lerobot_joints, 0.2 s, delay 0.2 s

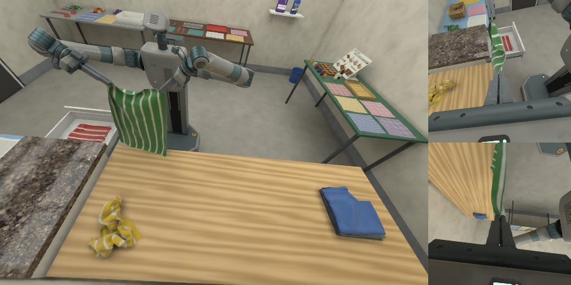R joints 115 56 -85 104 -38 69 -37, 530 -146 1270, 0 79 -62, -100 0 0, 3. L joints 112 51 -77 103 135 -76 -30, 529 132 1270, 0 -71 -71, -100 1 0, 2. Torso joints 667. Base. Camera 1225 405 1752, -63 3 -77, -8 99 11
{"right_j1.pos": 115.5, "right_j2.pos": 55.6, "right_j3.pos": -85.0, "right_j4.pos": 103.6, "right_j5.pos": -38.3, "right_j6.pos": 68.9, "right_j7.pos": -37.3, "right_grip.pos": 2, "left_j1.pos": 112.3, "left_j2.pos": 51.2, "left_j3.pos": -77.2, "left_j4.pos": 102.7, "left_j5.pos": 134.6, "left_j6.pos": -76.1, "left_j7.pos": -30.0, "left_grip.pos": 1, "t1.pos": 666.9, "forward.pos": 0.0, "left.pos": 0.0, "turn_left.pos": 0.0}

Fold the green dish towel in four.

{"right_j1.pos": 114.9, "right_j2.pos": 55.7, "right_j3.pos": -85.1, "right_j4.pos": 102.6, "right_j5.pos": -38.2, "right_j6.pos": 69.4, "right_j7.pos": -38.2, "right_grip.pos": 4, "left_j1.pos": 112.0, "left_j2.pos": 50.3, "left_j3.pos": -77.5, "left_j4.pos": 101.8, "left_j5.pos": 134.3, "left_j6.pos": -76.1, "left_j7.pos": -30.1, "left_grip.pos": 0, "t1.pos": 666.9, "forward.pos": -50.2, "left.pos": 59.5, "turn_left.pos": 0.0}
